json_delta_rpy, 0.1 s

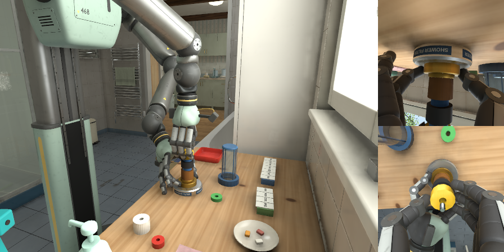R 518 -88 130, 0 0 -100, 0 -100 0, 36, tips 0 -25 144, 23 24 146, 0 28 147, -23 24 146. L 511 -88 35, 70 -34 -62, 43 90 0, 52, tips 0 37 144, 23 -78 145, 0 -33 146, -23 -78 145. Base. Camera 773 -702 385, -36 90 -25, 93 38 0

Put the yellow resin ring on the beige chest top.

{"right": {"grip": 0.16, "index": {"index_x": 0.0, "index_y": -1.1, "index_z": 0.3}, "middle": {"middle_x": 0.0, "middle_y": -3.4, "middle_z": -0.9}, "ring": {"ring_x": 0.0, "ring_y": -2.2, "ring_z": 0.3}}, "left": {"grip": 0.30}}
